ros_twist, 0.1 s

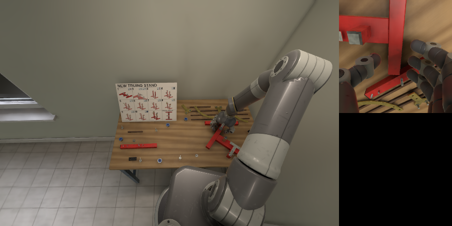R 543 -74 78, 0 0 -100, 44 90 0, 47, tips 0 -38 175, 30 33 177, 0 33 178, -30 34 177. Base. Camera 8 172 980, 54 12 -83, 22 -98 0

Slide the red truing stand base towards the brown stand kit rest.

twist: {linear: {x: -0.001, y: 0.000, z: -0.127}, angular: {x: 0.00, y: 0.00, z: 0.00}}
gripper: {position: 0.041}
thumb: {thumb_x: 0.000, thumb_y: 0.013, thumb_z: 0.001}
index: {index_x: 0.000, index_y: -0.016, index_z: 0.006}
middle: {middle_x: 0.000, middle_y: -0.019, middle_z: 0.006}
ring: {ring_x: 0.000, ring_y: -0.013, ring_z: 0.006}
cmd_vel: {linear: {x: 0.000, y: 0.000}, angular: {z: 0.00}}
